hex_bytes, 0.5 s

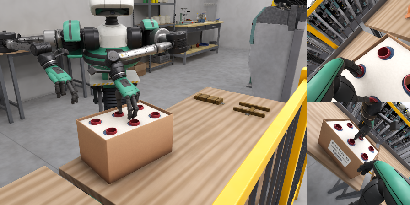R -366 368 985, -1 100 0, 84 1 -55, 84, tips 15 -3 124, 24 96 126, 6 96 126, -10 40 66, -21 39 59. L -108 402 902, 0 100 0, -67 0 74, 56, tips 14 -8 125, 24 -79 125, 6 -79 125, -10 -43 56, -22 -42 51. Base. Camera 597, 0 37 93, 100 0 0

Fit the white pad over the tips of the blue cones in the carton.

8008008008008008001F780080080080080080080080080080080080080080080073F82C5637FF7F37FD4F67FF7FC8018007CD8008007CD80080582F858803812858800800800
